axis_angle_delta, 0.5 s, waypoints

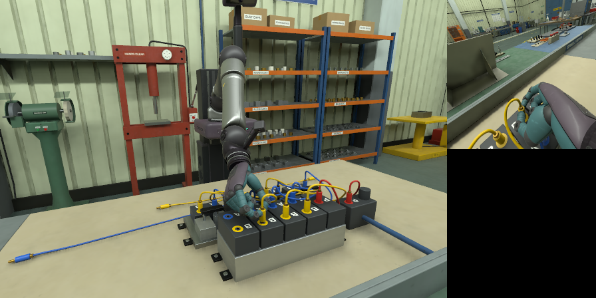R 800 -192 944, 63 36 -69, 50 -87 1, 0, tips 18 38 106, 19 61 108, 7 45 63, -10 43 56, -22 42 51. Base. Camera 1192 -436 1212, -90 35 -25, 37 93 -3

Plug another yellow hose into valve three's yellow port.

position: -0.2 0.0 -1.1; rotation: 0.35 0.93 0.12 0.3; gripper: 0.0; thumb: 0.4 2.9 -2.5; index: 0.7 -3.2 -2.7; middle: 0.0 0.0 0.0; ring: 0.0 0.0 0.0; little: 0.0 -0.1 0.0
base: 0.0 0.0 0.0
